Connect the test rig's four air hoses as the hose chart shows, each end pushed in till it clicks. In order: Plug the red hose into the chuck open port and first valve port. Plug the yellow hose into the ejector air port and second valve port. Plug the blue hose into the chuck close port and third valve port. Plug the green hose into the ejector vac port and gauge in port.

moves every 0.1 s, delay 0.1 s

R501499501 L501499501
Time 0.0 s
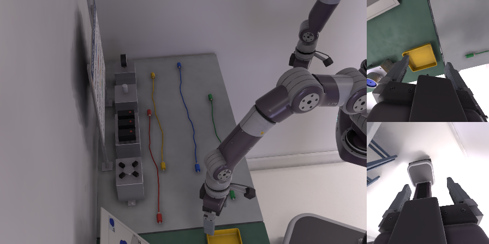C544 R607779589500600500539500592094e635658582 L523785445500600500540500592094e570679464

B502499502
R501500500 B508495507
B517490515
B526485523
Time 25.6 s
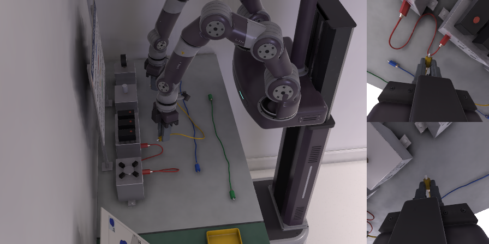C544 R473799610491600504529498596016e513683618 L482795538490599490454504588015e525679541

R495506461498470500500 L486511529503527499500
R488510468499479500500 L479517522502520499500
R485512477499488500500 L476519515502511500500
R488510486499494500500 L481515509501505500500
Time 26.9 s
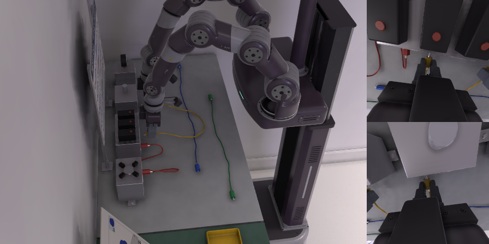C544 R466805592491600499488500599016e508691608 L470805551490599498489500599015e515690547

R493499501500500499500 L494499496
R494499500 L494499498
R494500500 L494499499
R493499499 L493499499
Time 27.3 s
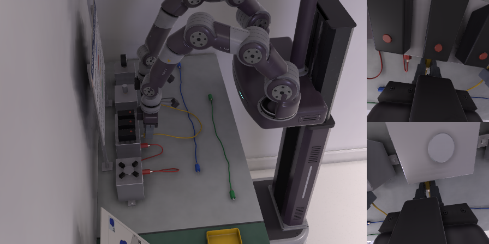C544 R463805592492600499488500599016e507692608 L467805549490599498489500599015e514691546

R490499499500500501500 L491499499
R487499499 L488500499
R484499498500500502500 L485500498500499501500
R482500498 L482500498
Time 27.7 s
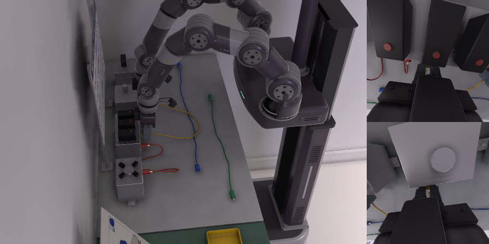C544 R462805592493600499488500599016e505694608 L465804549491600498489501599015e512692545

R482500498 L482500498
R487500499 L488500499500500503500
R495500499 L495500500
R502500500 L502500500
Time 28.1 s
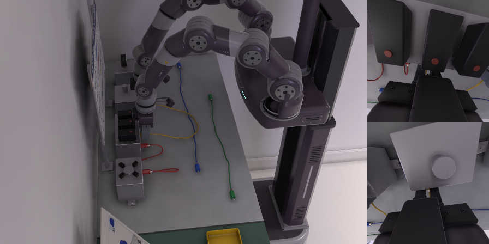C544 R460805592493600499487500599016e505695608 L464805549491600499489500599015e512693545

R503499501 L504500501
R503499501
hold
hold
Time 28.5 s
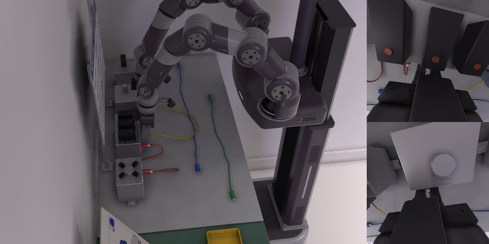C544 R461805592491600499488500599016e506693608 L464805549489599498489500599015e513692545

hold
R502499500500500500515 L503499500500500499515
hold
hold
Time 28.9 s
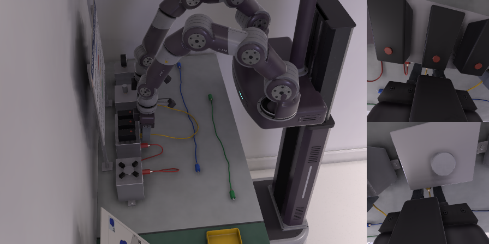C544 R461805592491600499488500599031e506693608 L465805549490599498489501599030e513692545

hold
R502497501500500500488 L502498500500500500488
R510486502 L510486501
R520474505500502500500 L520474501500498500511
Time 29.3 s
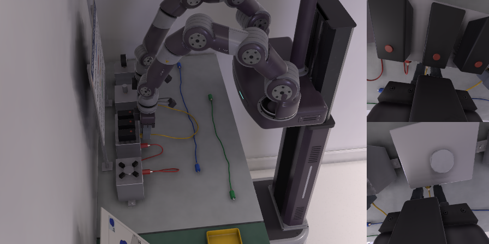C544 R462805592491600499488500599018e506692608 L465804549490600498489501599018e513691545

R526471517501510500512 L529472495500490500500
R527475530502518500500 L533477488499481500500
R523486540502524499500 L530487483499475499500
R518494544503528498500 L526495481499472498500
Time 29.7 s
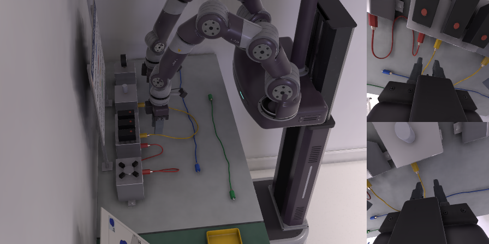C544 R472794601491600502506499600031e515681612 L477793546490599496470501595029e522680544

R517498545503529498500 L524499480499471498500
R517498545502529499500 L524499480499471499500
R518498545502529500500 L525498480499471500500
R518498545502529500500 L526498480499471500500
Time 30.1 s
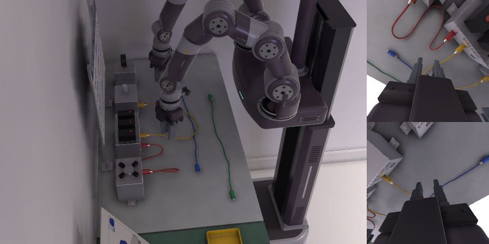C544 R478793620494600507546496589031e518677621 L487793537494599492433502574029e527676541

R518498545501529500500 L525499480500471500500
R517498546501530500500 L525501480500472501500
R517502547501529501500 L525504479500472501500
R518507548501528501500 L526506479500471501500
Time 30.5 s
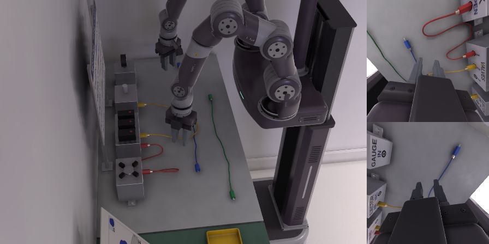C544 R485793640498600509579496561031e521675631 L498793529496599490408501539029e531674536

R519513550501528502500 L528510478499472500500
R519516550501527502500 L528513478499473500500
R515514541501521502500 L523512482500479500500
R511510529501515501500 L516509487500486500500
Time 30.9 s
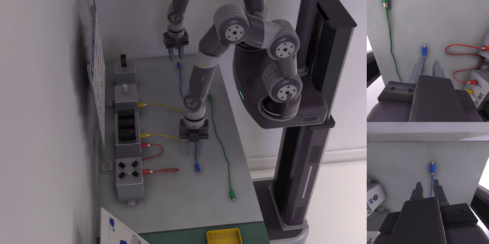C544 R493799660499600509597499526031e522678644 L509798520500599490400500499029e534676531

R507505516501508501500 L509504492499492500500
R503502507502503501500 L504501496
R501500502501501500500
L500499500500500500500
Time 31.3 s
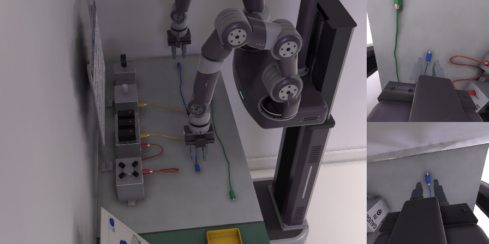C544 R495801666499599510599500516031e522680649 L512800517501599489401500489029e535677528

L500499500
R501499500
R501501499 L501501500
R502511497500503501500 L499511503500501500500
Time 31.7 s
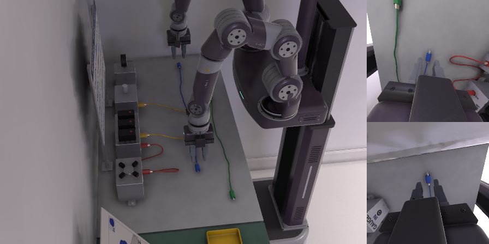C544 R495801666499599510599499516031e522681649 L512800517501599489401500489029e535677528

R503521495500505501500 L497522505
R501523496 L498524503
R501520498501501500500 L500520501
R501513499 L501514500
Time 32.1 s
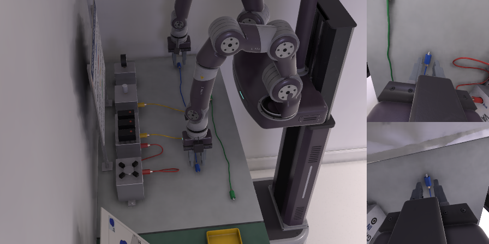C544 R495810665499599510599499511031e519686649 L511809518502599489401501489029e531684529

R501506500 L501508500
R502503500 L501503500
R501502500 L501501500
L501501500
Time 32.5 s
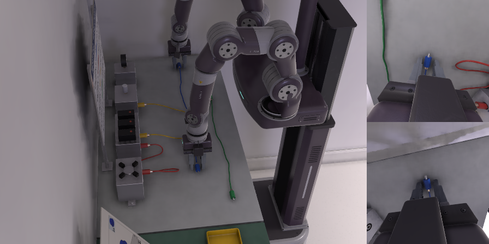C544 R495813665499599511599499511031e518690649 L511813518501599489401500490029e530688528

R501500500
hold
hold
hold
R501499499500500500470 L501500499500500500471
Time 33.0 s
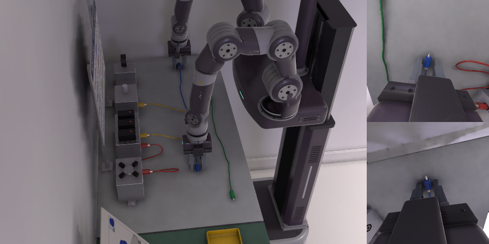C544 R495813665499599511599500511031e518691649 L511813518501599489401500490029e530689528

hold
L501499500
R501499500
hold
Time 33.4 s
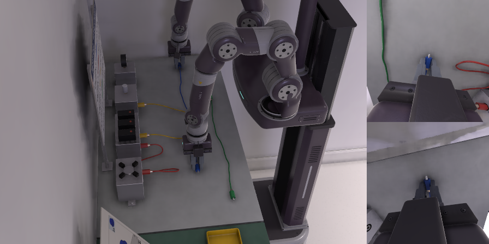C544 R495813664499599511599499511016e518691649 L511813518501599489401500490015e530689528

hold
R501481500 L501482500
R500464497500499500500 L500465499500502500500
R499459485499494500500 L497462495500509499500
R497465470499487499500 L493468490501517498500
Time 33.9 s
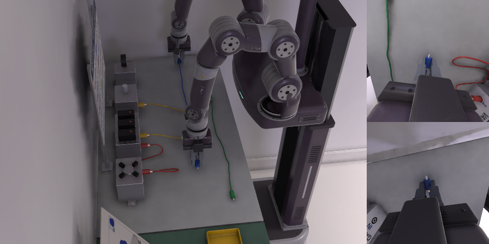C544 R495806664499599511599500512016e521684648 L511805518501599489400500491015e533682529

R493479453500479498500 L489480487501521498500
R491491440500474498500 L487490486500523498500
R491498436499472498500 L486496485500525498500
R491499435498472499500 L486497484500526498500
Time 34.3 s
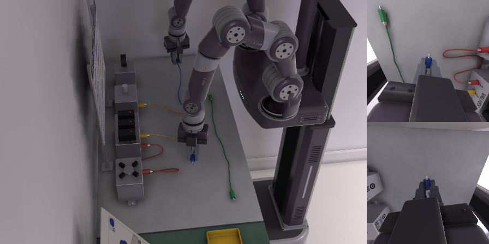C544 R492796646498599512592498539016e524676636 L507796514500599490402502520015e533675526

R491499435499471499500e498500481 L485498484500527499500e489500490
R491498435499471499500e495502466 L485498485500528500500e494500494
R491498434498471500500 L485498485500528500500
R491499435498471500500 L485498485500528501500
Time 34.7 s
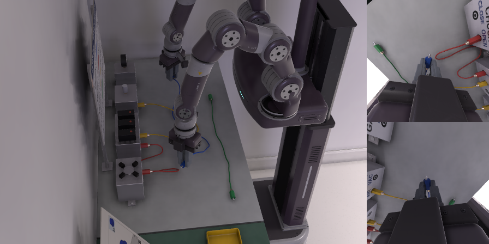C544 R487795616494599510564496576016e522677617 L499796506498600491421505561015e529676521

R491499435497471500500 L485498485500528502500
R490499434497471500500 L485498486501527502500
R490499435497471500500 L484499487501525501500
R489500438497472500500 L484502488501523501500
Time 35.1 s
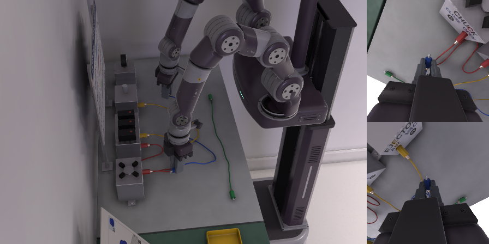C544 R483795591491599506532497595016e521679606 L493795500494600493448503585015e528677517

R486506449498477500500 L482506490501521501500
R483512462498483501500 L479510492501519501500
R482516474498488501500 L479513495500514501500
R483516482499492501500 L481515498500510501500
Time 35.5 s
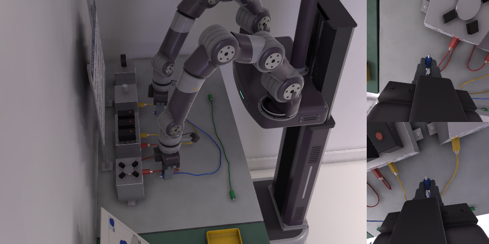C544 R477798569491600501499499600016e518687595 L485798495492600498477500597015e524682513

R486513489499495500500 L485512500500506500500
R490509493499496500500 L490508501500504500500
R494505496499497501500 L494505501
R497503497 L497503501499501501500
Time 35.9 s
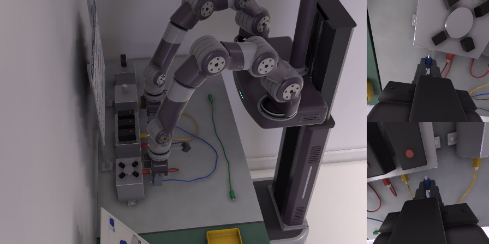C544 R471804563491600500490499599016e513694592 L478804494492600499488500599015e519688511

R499501499500499500500 L498500500
R499500500
L500499501
hold
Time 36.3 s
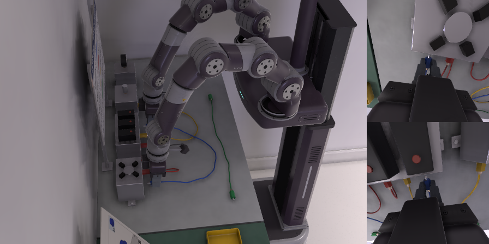C544 R470805562491600499488500599016e512696591 L477805494491600498489501599015e518690511

hold
L501499501
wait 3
R501499502 L501499502
hold
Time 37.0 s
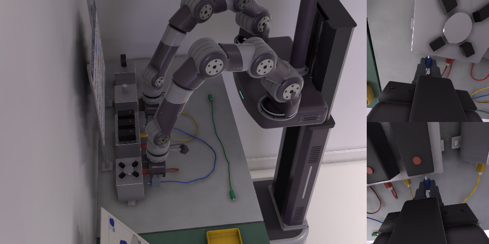C544 R470805562491600499488500599016e512696591 L476805494491600498489501599015e518690511

hold
hold
R497500502 L498498498501501500500
R494501502 L495498496
R493501501 L493498497
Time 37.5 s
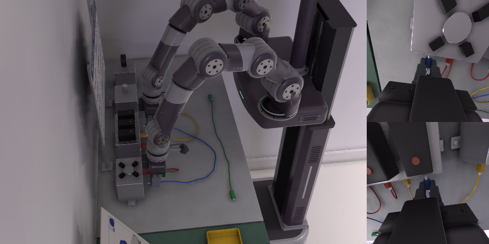C544 R469805563491600499488500599016e512696591 L476805494491600499489500599015e518690511

R494500501 L494499499
R494499501 L494499500
R493499501 L493499500
R490499500 L491498500
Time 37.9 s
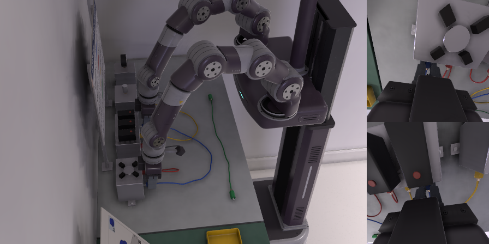C544 R466806563491600499488500599016e510698591 L473805493492600499490500599015e517691511

R487500500 L487499500
R485500500 L484499499
R482500499 L482499499
L482500499
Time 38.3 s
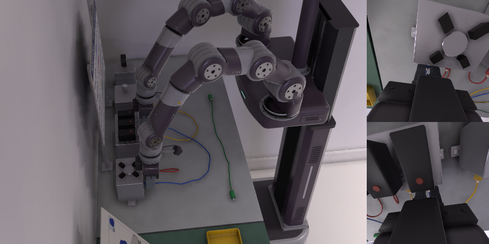C544 R465805562493600500488499599016e509700591 L472805492493600500489500599015e515694511

R488500500499500503500 L488500499
R495500501 L495500500
R502500501 L502499501
R504500502 L504499502
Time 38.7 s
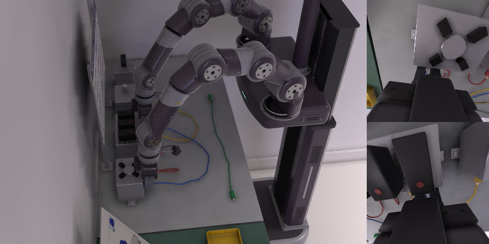C544 R464805562492600499487500599016e508700591 L471805492492600500489500599015e515694511

L503499502
hold
hold
R503499502500500500515 L502499502500500500515
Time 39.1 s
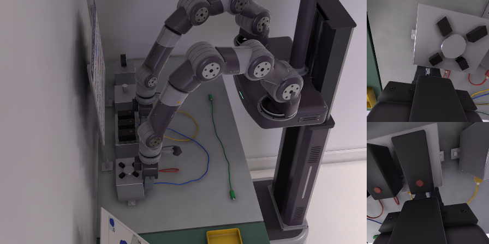C544 R464806562490599499488500599016e510699592 L471805492491600499489500599015e516692511

hold
R502499502
hold
R505492501500501500488 L506492501500500500488
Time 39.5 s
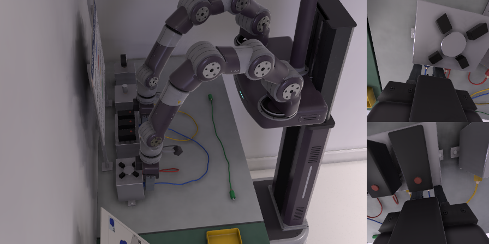C544 R465806563490599499487500599031e510698592 L472805493491600499489500599030e516692511

R515479502 L515479502
R526471509500505500500 L527471502499495499500
R536472519500514500512 L539472501498485499511
R540480525501523500500 L543480500498478498500
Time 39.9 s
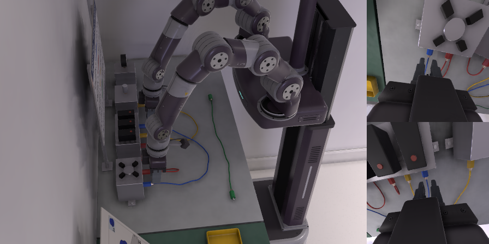C544 R472797565490599499494500600019e515691593 L479796493491600498484501599021e521685512

R538491529501528499500 L540490498497474497500
R534497530501529499500 L538497497498473496500
R533499531501530499500 L537498497498472497500
R534499530500530499500 L538498497498472497500
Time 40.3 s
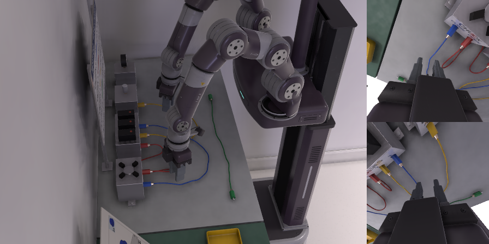C544 R487793577490599504533500594031e524680599 L496793492497600492448505585029e530676513

R536498531500530500500 L539498497499471498500
R535498531501529500500 L539498498499471499500
R535498530501529500500 L539498498499472500500
R535500531500530500500 L538500498499472501500
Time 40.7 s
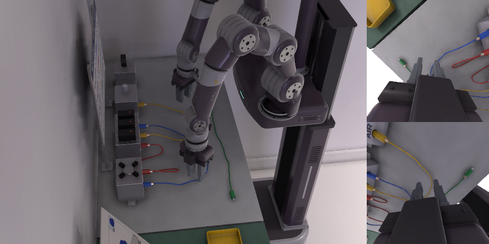C544 R502793589492599508570500571031e532675605 L512792490502600490418507556029e537673513

R537504532500530500500 L539504497499472501500
R539510534500530500500e512499512 L542509497499472502500e515500490
R541516536501529500500e507503509 L544514497499472503500
R538517533501526499500 L539516498499475503500
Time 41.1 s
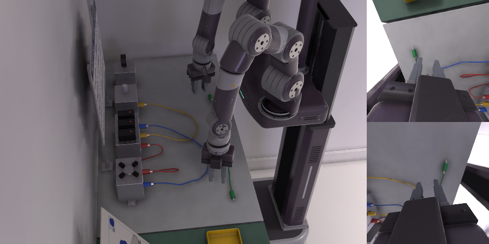C544 R517795603496599510594501533031e539673611 L529795489502599490402504518029e544671510

R530513525500520499500 L530513498498481503500
R518508516500512500500 L519507499498488502500
R508504508501505500500 L509503500
hold
